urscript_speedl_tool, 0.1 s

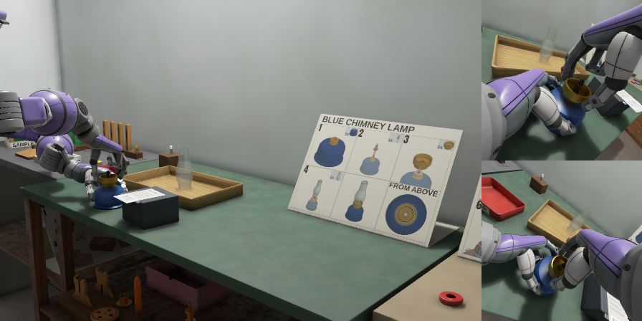R -388 395 1505, 0 100 -1, 74 0 68, 56, tips 15 11 124, 24 82 125, 6 82 125, -10 42 61. L -391 452 1510, 49 55 -68, -81 0 -58, 79, tips 15 1 125, 24 -93 125, 6 -93 126, -10 -43 56. Base. Camera 482, 0 22 97, 100 0 0

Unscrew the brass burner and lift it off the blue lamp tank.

speedl(in_tool([-0.002, 0.008, 0.000, 0.03, 0.00, 1.87]), a=5) # right
rq_move(107) # right
set_thumb([0.000, 0.000, 0.000]) # right
set_index([0.000, 0.000, 0.000]) # right
set_middle([0.000, 0.000, 0.000]) # right
set_ring([0.000, -0.001, 0.010]) # right
speedl(in_tool([0.000, 0.000, 0.000, 0.00, 0.00, 0.00]), a=5) # left
rq_move(84) # left
set_thumb([0.000, 0.000, 0.000]) # left
set_index([0.000, 0.000, 0.000]) # left
set_middle([0.000, 0.000, 0.000]) # left
set_ring([0.000, 0.000, 0.000]) # left
set_base([0.000, 0.000, 0.00])
